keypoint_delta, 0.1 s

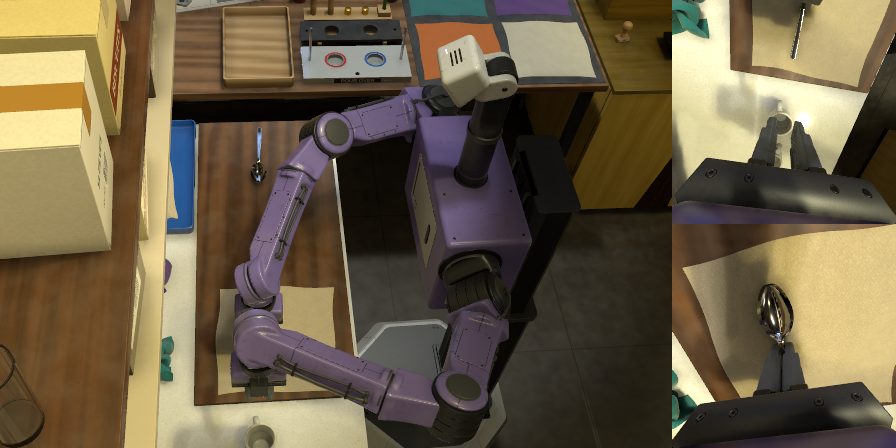R -72 1522 815, 1 100 0, 100 -1 7, 6. L -60 1387 618, 0 100 0, 100 0 7, 22. Base. Camera 1540, 5 81 59, 100 -6 0

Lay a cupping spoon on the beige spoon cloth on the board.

R500500500478500498522500501 L500500500 B500500500
